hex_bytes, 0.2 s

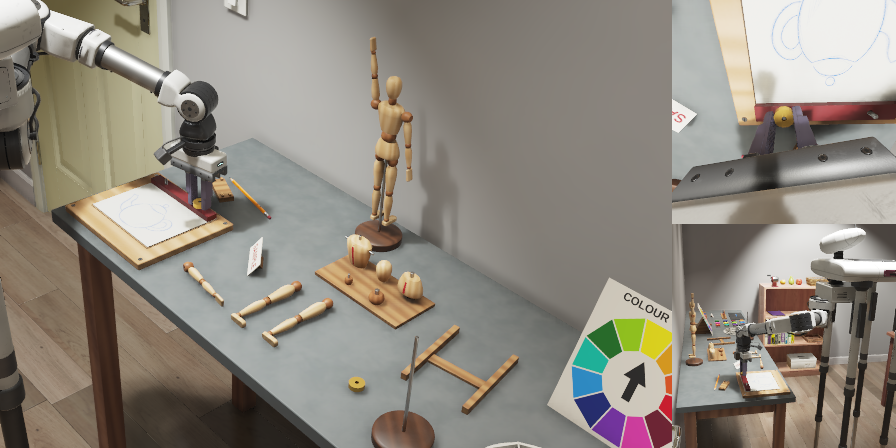R -218 1009 1625, 0 100 0, -83 0 56, 25. Base. Camera 1056, 3 54 84, 100 -6 0

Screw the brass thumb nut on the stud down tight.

800800800800800800AB3800800800
